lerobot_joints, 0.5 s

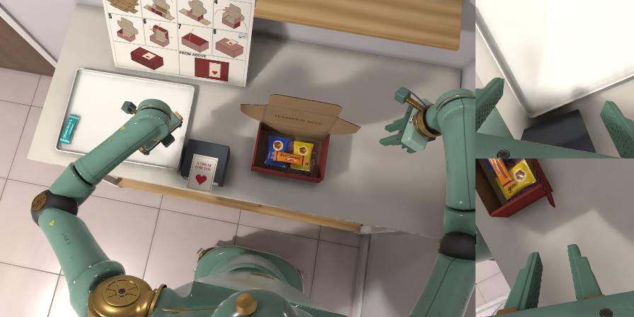R joints 62 32 -34 80 121 -138 8, 549 -234 1012, -1 30 -95, 97 -24 -8, 29. L joints 44 53 -45 106 98 -123 136, 450 341 905, 6 12 -99, 82 -57 -2, 107. Torso joints 356. Base. Camera 217 68 1923, 21 5 -98, 21 -98 -1
{"right_j1.pos": 62.1, "right_j2.pos": 31.5, "right_j3.pos": -34.4, "right_j4.pos": 80.4, "right_j5.pos": 120.9, "right_j6.pos": -137.7, "right_j7.pos": 8.4, "right_grip.pos": 27, "left_j1.pos": 44.5, "left_j2.pos": 53.3, "left_j3.pos": -45.4, "left_j4.pos": 106.4, "left_j5.pos": 97.7, "left_j6.pos": -122.6, "left_j7.pos": 136.3, "left_grip.pos": 97, "t1.pos": 356.5, "forward.pos": 0.0, "left.pos": 0.0, "turn_left.pos": 0.0}

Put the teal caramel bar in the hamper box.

{"right_j1.pos": 62.0, "right_j2.pos": 31.5, "right_j3.pos": -34.4, "right_j4.pos": 80.4, "right_j5.pos": 120.9, "right_j6.pos": -137.7, "right_j7.pos": 8.4, "right_grip.pos": 27, "left_j1.pos": 35.0, "left_j2.pos": 65.7, "left_j3.pos": -36.8, "left_j4.pos": 94.1, "left_j5.pos": 90.8, "left_j6.pos": -104.6, "left_j7.pos": 124.1, "left_grip.pos": 97, "t1.pos": 356.8, "forward.pos": 0.2, "left.pos": 0.0, "turn_left.pos": 0.0}
